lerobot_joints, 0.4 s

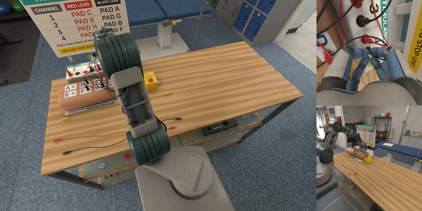R joints -46 38 29 91 8 27 58, 739 148 956, 54 -6 -84, 45 -82 35, 12, tips 0 -13 156, 17 0 157, 0 18 157, -11 0 155. Torso joints 565. Base. Head -18 56. Camera 8 141 1526, 53 -17 -83, -31 -95 0
{"j1.pos": -45.9, "j2.pos": 38.5, "j3.pos": 29.2, "j4.pos": 91.2, "j5.pos": 8.4, "j6.pos": 27.0, "j7.pos": 57.7, "grip.pos": 7, "thumb_x.pos": 0.0, "thumb_y.pos": -13.3, "thumb_z.pos": 155.9, "index_x.pos": 16.7, "index_y.pos": 0.0, "index_z.pos": 156.7, "middle_x.pos": 0.0, "middle_y.pos": 17.6, "middle_z.pos": 156.8, "ring_x.pos": -10.7, "ring_y.pos": 0.0, "ring_z.pos": 154.9, "t1.pos": 565.4, "forward.pos": 0.0, "left.pos": 0.0, "turn_left.pos": 0.0, "pan.pos": -18.1, "tilt.pos": 55.8}

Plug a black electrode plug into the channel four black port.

{"j1.pos": -46.0, "j2.pos": 38.1, "j3.pos": 29.7, "j4.pos": 90.8, "j5.pos": 8.6, "j6.pos": 26.9, "j7.pos": 58.0, "grip.pos": 0, "thumb_x.pos": 0.0, "thumb_y.pos": -12.9, "thumb_z.pos": 154.8, "index_x.pos": 9.9, "index_y.pos": 0.0, "index_z.pos": 153.7, "middle_x.pos": 0.0, "middle_y.pos": 10.8, "middle_z.pos": 153.9, "ring_x.pos": -10.2, "ring_y.pos": 0.0, "ring_z.pos": 154.4, "t1.pos": 565.4, "forward.pos": 0.0, "left.pos": 0.0, "turn_left.pos": 0.0, "pan.pos": -18.0, "tilt.pos": 55.8}
